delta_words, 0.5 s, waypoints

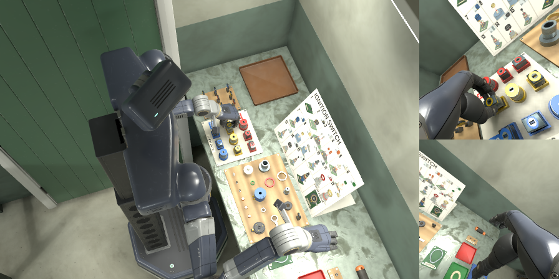R 272 1393 338, 0 100 0, 96 0 29, 96, tips 15 -12 123, 21 106 124, 4 106 125, -13 107 122, -28 104 102. L 48 1776 929, 0 100 1, -95 1 -30, 14, tips 15 -32 124, 24 -61 125, 6 -61 125, -10 -44 56, -22 -42 51. Base. Camera 1838, -2 90 44, 100 2 0

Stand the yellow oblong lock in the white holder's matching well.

R right 0 tipaway 0 L right 1 down 15 tipaway 1 close 14t503473489i498514494m500514494r500500500l501501501 B500500500
